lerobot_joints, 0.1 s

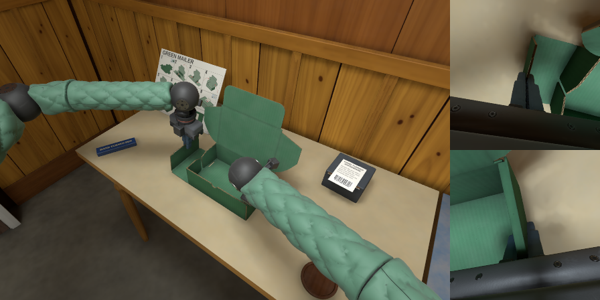R joints 107 40 -111 111 -106 69 -104, 807 -130 25, 41 -1 -91, -2 -100 0, 9. L joints 99 39 -94 96 92 -95 55, 824 185 76, 0 11 -99, -2 -99 -11, 2. Torso joints 460. Base. Camera 361 -347 697, 57 45 -69, 60 -80 -2
{"right_j1.pos": 106.9, "right_j2.pos": 40.0, "right_j3.pos": -110.9, "right_j4.pos": 111.0, "right_j5.pos": -105.9, "right_j6.pos": 69.0, "right_j7.pos": -103.8, "right_grip.pos": 8, "left_j1.pos": 98.8, "left_j2.pos": 39.5, "left_j3.pos": -94.4, "left_j4.pos": 96.3, "left_j5.pos": 92.5, "left_j6.pos": -95.4, "left_j7.pos": 55.2, "left_grip.pos": 2, "t1.pos": 459.8, "forward.pos": 0.0, "left.pos": 0.0, "turn_left.pos": 0.0}

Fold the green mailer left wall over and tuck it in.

{"right_j1.pos": 106.8, "right_j2.pos": 40.1, "right_j3.pos": -111.0, "right_j4.pos": 111.3, "right_j5.pos": -107.0, "right_j6.pos": 68.7, "right_j7.pos": -103.1, "right_grip.pos": 0, "left_j1.pos": 100.5, "left_j2.pos": 37.7, "left_j3.pos": -94.0, "left_j4.pos": 95.6, "left_j5.pos": 93.0, "left_j6.pos": -98.3, "left_j7.pos": 56.1, "left_grip.pos": 0, "t1.pos": 459.6, "forward.pos": 0.0, "left.pos": 0.0, "turn_left.pos": 0.0}
